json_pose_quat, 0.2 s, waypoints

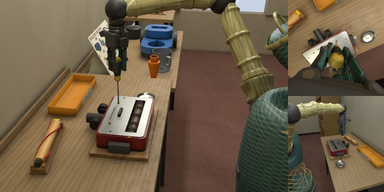R 680 -282 207, 0 0 -100, -72 -70 0, 31. Camera 432 1051 744, 9 -89 -44, -99 -11 2
{"arm": {"position": [0.680, -0.282, 0.207], "rotation": [0.000, -0.922, 0.388, 0.000], "gripper": 0.031}}

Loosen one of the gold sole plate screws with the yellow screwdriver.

{"arm": {"position": [0.679, -0.283, 0.201], "rotation": [0.004, -0.989, 0.145, 0.003], "gripper": 0.021}}
